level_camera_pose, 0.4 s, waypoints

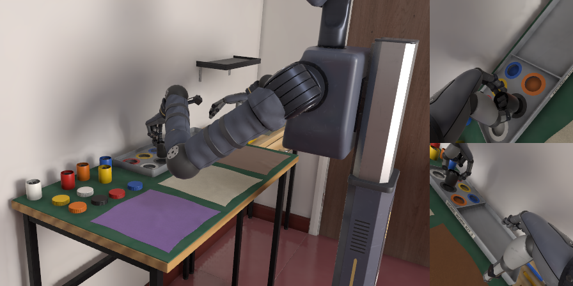R 63 419 1585, -29 96 2, -95 -29 7, 96, tips 15 -12 123, 21 106 124, 4 106 125, -13 107 122, -28 104 102. L -162 464 1382, 1 100 0, 64 0 -77, 33, tips 16 -22 124, 24 -69 125, 6 -70 125, -10 -43 56, -22 -42 50. Base. Camera 541, 2 31 95, 100 -5 0
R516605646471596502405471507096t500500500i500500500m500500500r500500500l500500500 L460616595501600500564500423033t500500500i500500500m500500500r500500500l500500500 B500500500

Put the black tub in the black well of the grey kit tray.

L460619596501600500564500424018t501479495i499509498m500510497
